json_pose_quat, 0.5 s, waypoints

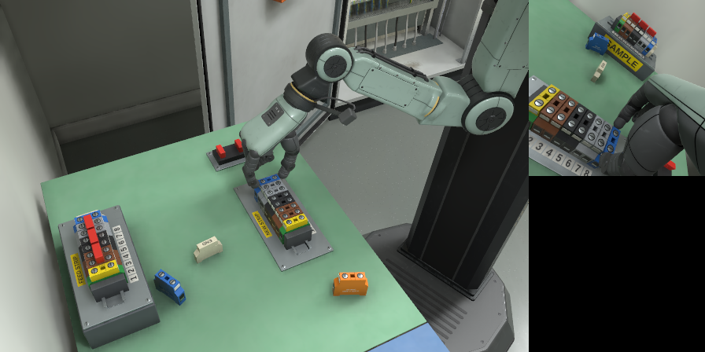R 459 -248 69, 0 0 -100, 93 -38 0, 26, tips 20 26 148, 20 87 150, 8 54 76, -13 52 67. Base. Camera 975 227 794, -51 -48 -72, -69 73 0
{"arm": {"position": [0.459, -0.248, 0.069], "rotation": [0.001, 0.829, 0.559, -0.002], "gripper": 0.026, "thumb": [0.020, 0.026, 0.148], "index": [0.020, 0.087, 0.150], "middle": [0.008, 0.054, 0.076], "ring": [-0.013, 0.052, 0.067]}, "base": [0.000, 0.000, 0.000]}

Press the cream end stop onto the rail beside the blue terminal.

{"arm": {"position": [0.503, -0.245, 0.091], "rotation": [0.000, 0.821, 0.571, -0.002], "gripper": 0.033, "thumb": [0.020, 0.021, 0.148], "index": [0.020, 0.092, 0.150], "middle": [0.008, 0.053, 0.085], "ring": [-0.013, 0.049, 0.077]}}
